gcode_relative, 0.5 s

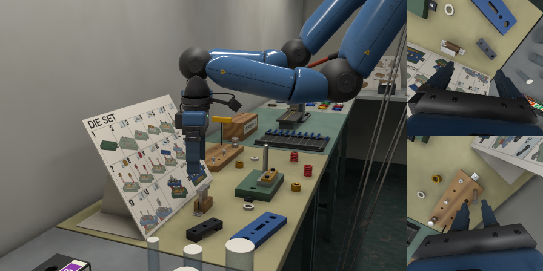R 622 -157 149, 0 0 -100, 83 55 0, 30. L 565 271 162, 0 0 -100, 0 100 0, 94. Base. Camera 440 1158 450, 12 -96 -25, -99 -12 0

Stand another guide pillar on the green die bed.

T1 G91 G1 X-0.1 Y0.6 Z-21.4
